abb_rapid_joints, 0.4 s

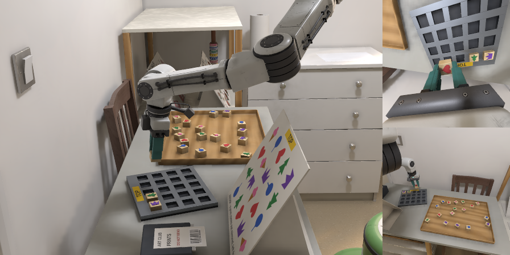R joints -68 68 100 81 -71 -69 -36, 819 163 123, 14 -7 -99, -32 94 -11, 29. Torso joints 532. Base. Camera 611 1366 660, 8 -93 -36, -100 -7 -3
MoveAbsJ [-68.0,67.9,99.9,81.2,-70.6,-68.7,-36.1], vmax, fine, tool0;
g_MoveTo 28.9;
Set_torso [531.7];
Set_base [0.0,0.0,0.0];

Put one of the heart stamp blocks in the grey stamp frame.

MoveAbsJ [-66.9,63.5,99.2,67.4,-71.8,-62.2,-25.2], vmax, fine, tool0;
g_MoveTo 0.0;
Set_torso [532.6];
Set_base [-0.1,0.0,0.0];
